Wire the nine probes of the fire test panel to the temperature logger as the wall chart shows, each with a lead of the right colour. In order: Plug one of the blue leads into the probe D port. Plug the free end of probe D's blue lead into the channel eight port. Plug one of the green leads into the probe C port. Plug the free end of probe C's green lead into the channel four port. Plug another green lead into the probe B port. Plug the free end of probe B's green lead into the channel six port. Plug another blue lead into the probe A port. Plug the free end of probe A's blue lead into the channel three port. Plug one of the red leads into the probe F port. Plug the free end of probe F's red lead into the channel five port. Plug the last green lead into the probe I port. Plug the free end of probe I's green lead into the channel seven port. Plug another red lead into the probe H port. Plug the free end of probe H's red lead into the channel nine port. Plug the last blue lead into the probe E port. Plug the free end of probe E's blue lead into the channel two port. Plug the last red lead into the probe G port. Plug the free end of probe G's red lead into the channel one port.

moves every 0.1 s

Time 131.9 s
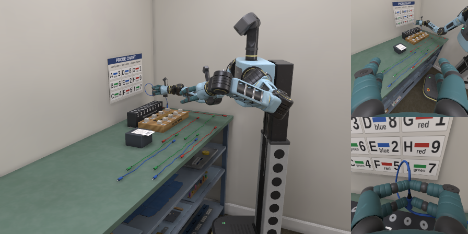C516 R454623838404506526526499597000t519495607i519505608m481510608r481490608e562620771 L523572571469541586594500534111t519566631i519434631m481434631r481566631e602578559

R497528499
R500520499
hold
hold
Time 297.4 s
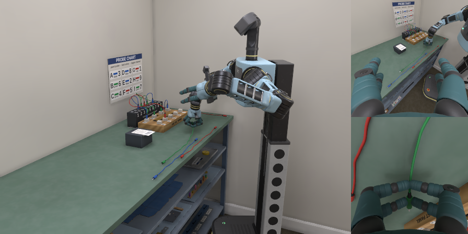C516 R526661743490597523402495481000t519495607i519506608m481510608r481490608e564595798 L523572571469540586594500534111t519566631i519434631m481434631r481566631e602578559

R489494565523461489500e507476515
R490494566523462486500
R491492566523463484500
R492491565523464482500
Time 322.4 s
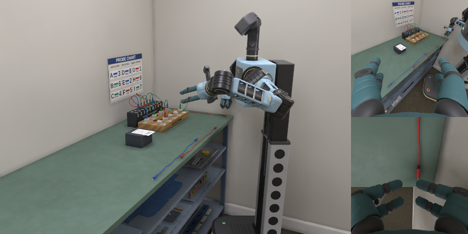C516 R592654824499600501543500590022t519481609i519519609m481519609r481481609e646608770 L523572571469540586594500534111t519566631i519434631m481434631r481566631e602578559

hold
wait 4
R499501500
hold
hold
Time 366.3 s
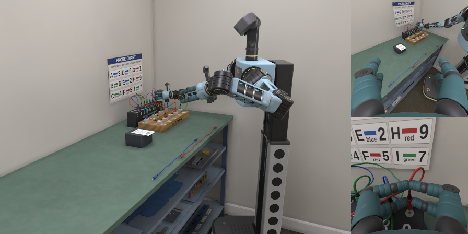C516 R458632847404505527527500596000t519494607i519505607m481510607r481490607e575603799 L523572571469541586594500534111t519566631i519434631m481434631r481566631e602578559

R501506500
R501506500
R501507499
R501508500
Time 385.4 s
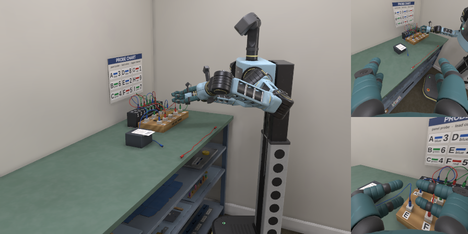C516 R492616752400506492492500600021t518482609i519519609m481519609r481481609e620622779 L523572571469540586594500533111t519566631i519434631m481434631r481566631e601578559

R507489501
hold
hold
hold
hold
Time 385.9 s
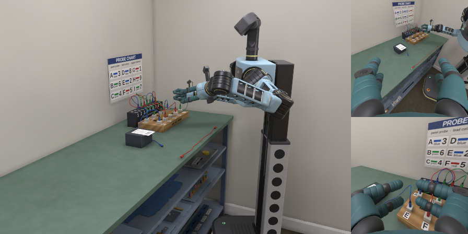C516 R494612752400505492492500600021t518482609i519519609m481519609r481481609e621621780 L523572571469540586594500534111t519566631i519434631m481434631r481566631e601578559

B502504500
B507516499
B514530499
B519542499
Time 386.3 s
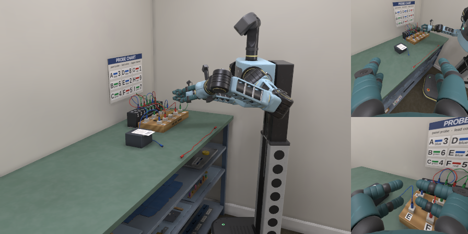C516 R493612749400505492492501600021t518482609i519519609m481519609r481481609e619621773 L521571568469541586594501533111t519566631i519434631m481434631r481566631e598578553

B522548499
B523549498
B520542498
R502500505 B514531499
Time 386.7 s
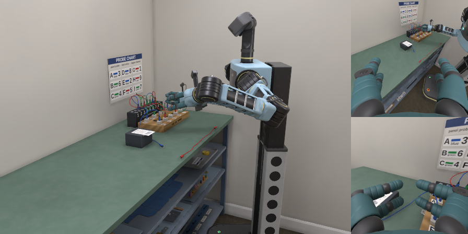C516 R482612726400506493493500600021t518482609i519519609m481519609r481481609e610621754 L509573544470540587594500533111t519566631i519434631m481434631r481566631e589578534

B507516500
hold
hold
hold
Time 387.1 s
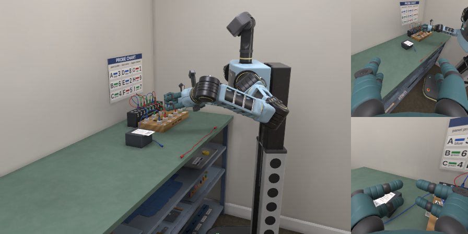C516 R481612725400505493493501600021t518482609i519519609m481519609r481481609e608621750 L509571543470541586594501533111t519566631i519434631m481434631r481566631e587578530

hold
hold
hold
hold
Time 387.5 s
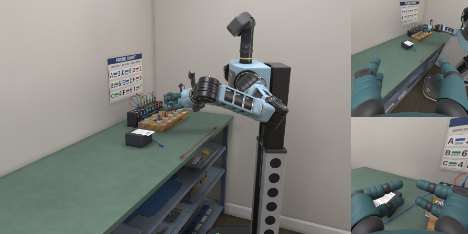C516 R481612724400505493493500600021t518482609i519519609m481519609r481481609e608621750 L508572542470540586594500533111t519566631i519434631m481434631r481566631e587578530

hold
hold
hold
hold
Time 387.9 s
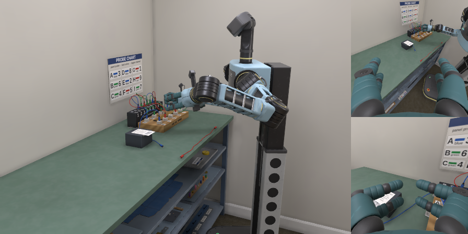C516 R481612724400505493493500600021t518482609i519519609m481519609r481481609e608621750 L508572542470540586594500533111t519566631i519434631m481434631r481566631e587578530

hold
R500501501501500500500
R499502500503500499500
R497504497507499498500e494503500
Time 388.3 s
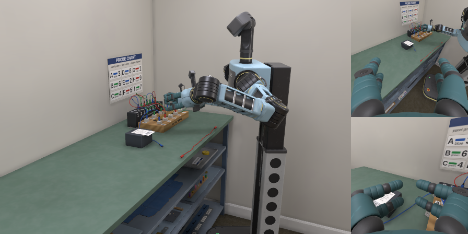C516 R481612724400506493493499600021t518482609i519519609m481519609r481481609e608621750 L508572542470540586594500533111t519566631i519434631m481434631r481566631e587578530

R495507494511498497500e492504499
R493510491514498496500e488506498
R491512489518496495500e485507499
R489515485522495494500e481507499
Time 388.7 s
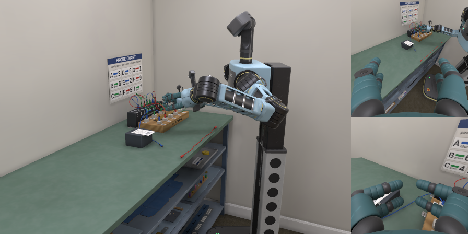C516 R478615721401511492491484598021t518482609i519519609m481519609r481481609e604623750 L508572542470540586594500533111t519566631i519434631m481434631r481566631e587578530

R488517481527492493500e478507499
R487519476531489492500e474507499
R487520472535486492500e472507500
R488521467539482492500e468506500
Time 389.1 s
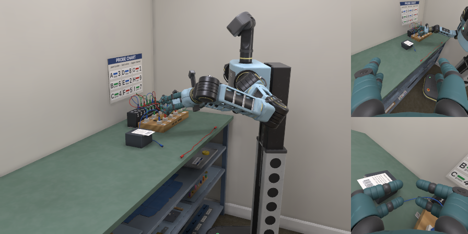C516 R474622713403522487478453586021t518482609i519519609m481519609r481481609e596626748 L508572542470541586594500533111t519566631i519434631m481434631r481566631e587578530

R490522462542477492500e466505500
R492523459545473492500e463503500
R495523456548467494500e461502500
R499523454551462495500e459499501
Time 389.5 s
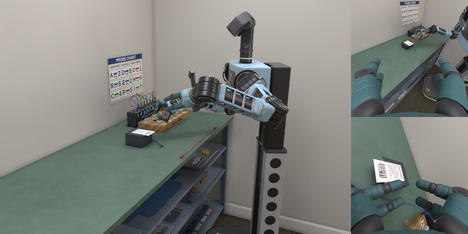C516 R470630699411539477455422542021t518482609i519519609m481519609r481482609e584628747 L508572542470541586594500533111t519566631i519434631m481434631r481566631e587578530

R502523453552457497500e458497500
R507522454553452499500e457494500
R510522457553448501500e457492500
R514521461552444502500e457490500
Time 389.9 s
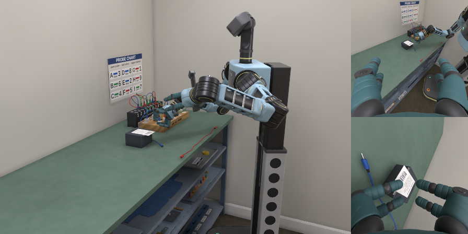C516 R472638683427559465452420464021t518482609i519519609m481519609r481482609e571627747 L508572542470541586594500533111t519566631i519434631m481434631r481566631e587578530

R517520466551440503500e457488499
R520518472549437504500e459486498
R522517479546435504500e460484498
R522515486543435504500e462482498
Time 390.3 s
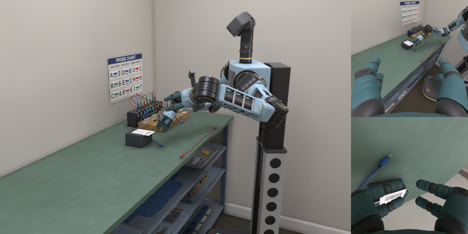C516 R478645672450578462504458409021t518482609i519519609m481519609r481482609e557623746 L508572542470541586594500533111t519566631i519434631m481434631r481566631e587578530

R522513493539435503500e464480498
R521511499536436502500e467479498
R520509504532438500500e469479498
R518506508529441498500e472480497
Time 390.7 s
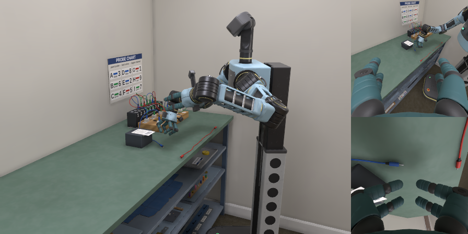C516 R486650670473592471570498428021t518482609i519519609m481519609r481482609e546616746 L508572542470540586594500533111t519566631i519434631m481434631r481566631e587578530

R516504511525445497500
R514501514522450496500
R512500515518455495500
R510498515515460494500
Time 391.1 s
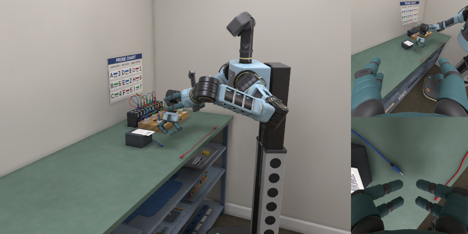C516 R491651675489598486598508482021t518482609i519519609m481519609r481482609e538610745 L508572542470540586594500533111t519566631i519434631m481434631r481566631e587578530

R508498514513466494500
R507497513510472495500
R505498510508479496500
R504498508505485497500
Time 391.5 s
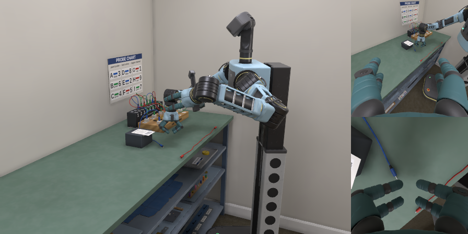C516 R493651679498600497598502519021t518482609i519519609m481519609r481482609e535606745 L508572542470540586594500533111t519566631i519434631m481434631r481566631e587578530

R503499505503491498500
hold
hold
hold
Rt500496500i500503500m500503500r500496500
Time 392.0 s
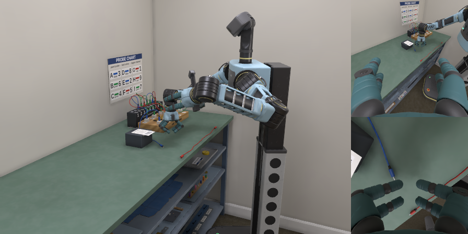C516 R494651680500600500596500526021t518482609i519519609m481519609r481482609e534605745 L508572542470540586594500533111t519566631i519434631m481434631r481566631e587578530

Rt500487506i500513506m500513506r500487506
Rt500478517i500525520m500525520r500475520
Rt500472521i500526521m500526521r500475521
Ri500519515
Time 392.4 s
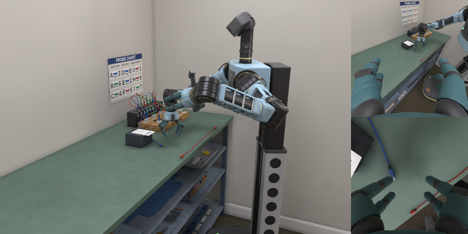C516 R494651680500600500596500526070t518456628i519542628m481542628r481458628e534605745 L508572542470540586594500533111t519566631i519434631m481434631r481566631e587578530

Ri500512506m500512506r500488506
hold
hold
R500499501500501500500
R496501504500505500500
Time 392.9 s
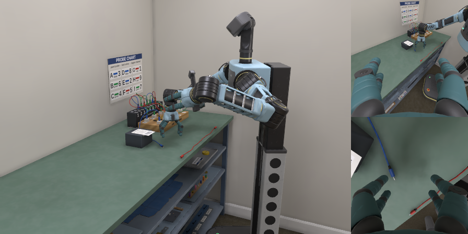C516 R494651680500600500597500526085t518450631i519550631m481550631r481450631e534605745 L508572542470540586594500533111t519566631i519434631m481434631r481566631e587578530

R491504508500511500500
R487511511500515500500
R485518511500516500500
R489524509500512500500
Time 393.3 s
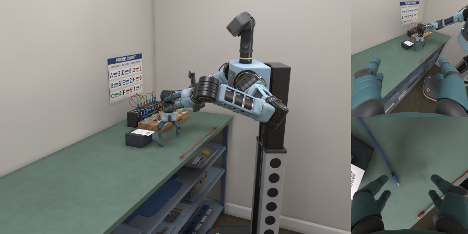C516 R490654683501600500599499512085t518450631i519551631m481550631r481450631e534605745 L508572542470540586594500533111t519566631i519434631m481434631r481566631e587578530

R494528505
R499526502
R501521501
R504514501500500501500
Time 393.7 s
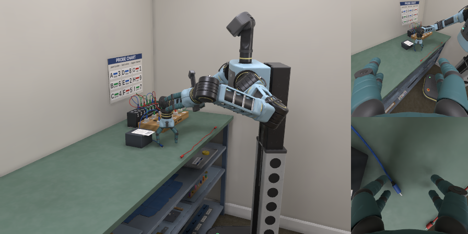C516 R488662684501600500600499506085t518450631i519551631m481550631r481450631e536608744 L508572542470540586594500533111t519566631i519434631m481434631r481566631e587578530

R508511501
R514507502
R520503502
R525501502
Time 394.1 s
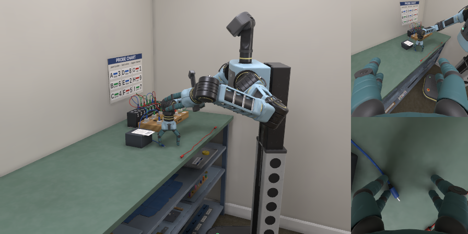C516 R491665684500600500600500506085t518450631i519551631m481550631r481450631e538609745 L508572542470540586594500533111t519566631i519434631m481434631r481566631e587578530

R527500502
R527500503
R527499502
R523496502
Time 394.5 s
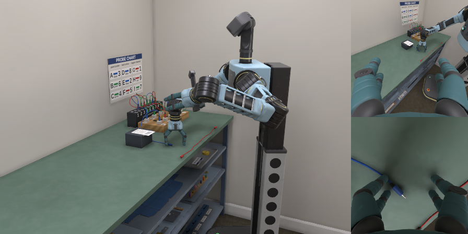C516 R500665685500600500600500506085t518450631i519551631m481550631r481450631e542610749 L508572542470540586594500533111t519566631i519434631m481434631r481566631e587578530

R518491501
R509485500500497499500
R500481497500492500500
R494482493500486500500
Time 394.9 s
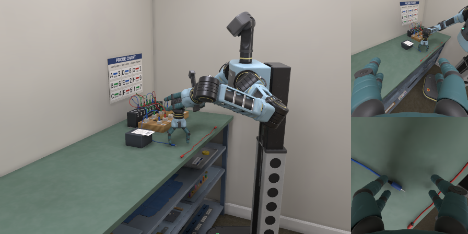C516 R504661684500600500600500509085t518450631i519551631m481550631r481450631e542609751 L508572542470540586594500533111t519566631i519434631m481434631r481566631e587578530

R492485489500480500500
R491488488500477500500
R491489488500476500500
R492491490500479500500
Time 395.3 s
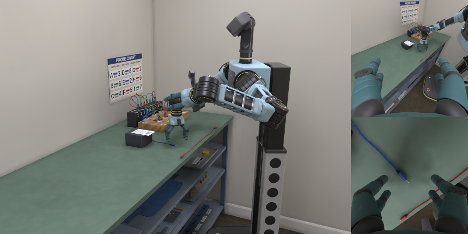C516 R501657680500600500594500533085t518450631i519551631m481550631r481450631e537607748 L508572542470540586594500533111t519566631i519434631m481434631r481566631e587578530

R493493492500484500500
R496495495500490500500
hold
hold
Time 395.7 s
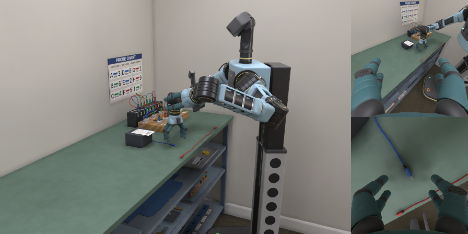C516 R499655678500600501588499547085t518450631i519551631m481550631r481450631e535605745 L508572542470540586594500533111t519566631i519434631m481434631r481566631e587578530

hold
Rt500504500i500496500m500496500r500504500
R501500501t500510493i500488490m500487489r500512489
Rt500512488i500488489m500487488r500512488
Rt500518483i500483483m500482483r500518483
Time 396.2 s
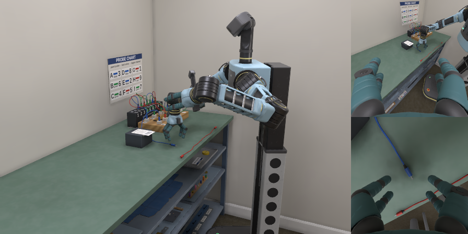C516 R499655678500600501588500547066t519459626i519541625m481540625r481459625e535605745 L508572542470540586594500533111t519566631i519434631m481434631r481566631e587578530

Rt500514485i500486485m500486486r500514486
Rt500511489i500488488m500489489r500511489
Rt500509494i500491493m500491493r500509493
Rt500509497i500491496m500492496r500508496
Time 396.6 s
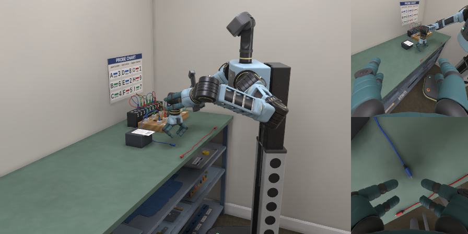C516 R499655678500600501588500547036t519475610i519526611m481526611r481474611e535605745 L508572542470540586594500533111t519566631i519434631m481434631r481566631e587578530

Rt500510499i500490498m500490498r500510498
Rt500511499i500489499m500488499r500512499
Rt500505500i500495500m500495500r500505500
Rt500504500i500495500m500495500r500505500
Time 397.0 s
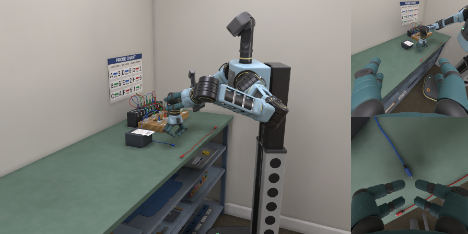C516 R499655678500600501588500547013t519486609i519516609m481515609r481485609e535605745 L508572542470540586594500533111t519566631i519434631m481434631r481566631e587578530

Rt500501500i500499500m500499500r500501500
Rt500503498i500495497m500495497r500505497
R501500501500499500500t500501500i500499500m500499500r500501500
R499501503499496500500t500503498i500495497m500496497r500505497
R497502505499491500500t500500501i500500501m500500501r500500501
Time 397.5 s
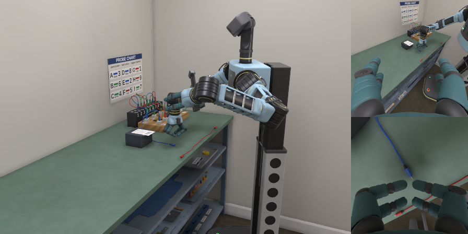C516 R499655678500600500587500549006t519489608i519512607m481511607r481489607e535605745 L508572542470540586594500533111t519566631i519434631m481434631r481566631e587578530

R493503508499484500500t500502499i500497499m500497499r500503499
R489505511500478500500t500499502i500501502m500501502r500499502
R486507514500473501500t500499501
R486508514499471501500
